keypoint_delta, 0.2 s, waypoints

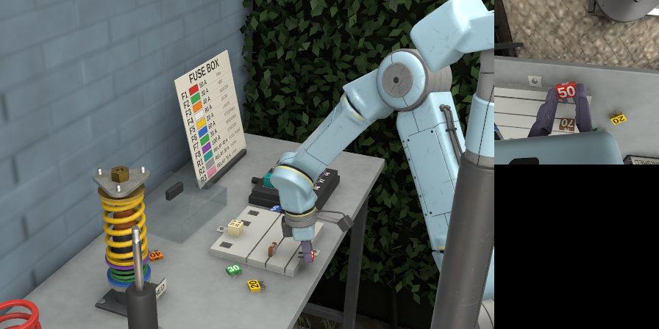R 136 774 1130, 18 98 -1, -12 1 -99, 27. Base. Camera 819, 0 44 90, 100 -1 0

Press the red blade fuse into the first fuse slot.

R487494536493502463488502521 B500500500
